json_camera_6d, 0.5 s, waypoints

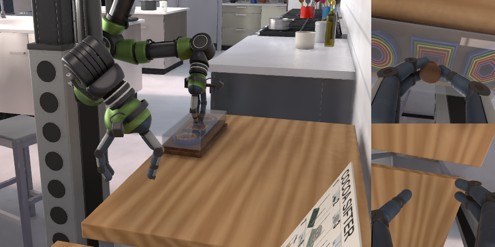R -112 97 938, 0 95 30, -100 -1 3, 68, tips 0 -43 145, 12 42 147, -12 42 147. L 39 -20 1552, 0 94 34, -28 32 -90, 12, tips 0 14 143, 12 -14 146, -12 -16 146. Base. Camera 1336, 0 -96 -29
{"right": {"position": [-0.112, 0.097, 0.938], "rotation": [-0.034, 0.300, -0.953, -0.999, -0.012, 0.032], "gripper": 0.068, "thumb": [0.000, -0.043, 0.145], "index": [0.012, 0.042, 0.147], "middle": [-0.012, 0.042, 0.147]}, "left": {"position": [0.039, -0.020, 1.552], "rotation": [0.959, 0.091, -0.267, -0.282, 0.323, -0.903], "gripper": 0.012, "thumb": [0.000, 0.014, 0.143], "index": [0.012, -0.014, 0.146], "middle": [-0.012, -0.016, 0.146]}, "base": [0.000, 0.000, 0.000]}

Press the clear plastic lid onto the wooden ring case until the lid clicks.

{"right": {"position": [-0.112, 0.098, 0.937], "rotation": [-0.034, 0.300, -0.953, -0.999, -0.012, 0.032], "gripper": 0.069, "thumb": [0.000, -0.044, 0.145], "index": [0.012, 0.043, 0.146], "middle": [-0.012, 0.043, 0.147]}, "left": {"position": [0.039, -0.014, 1.554], "rotation": [0.959, 0.091, -0.268, -0.283, 0.323, -0.903], "gripper": 0.000, "thumb": [0.000, -0.001, 0.136], "index": [0.012, 0.001, 0.139], "middle": [-0.012, 0.002, 0.138]}, "base": [0.000, 0.000, 0.000]}
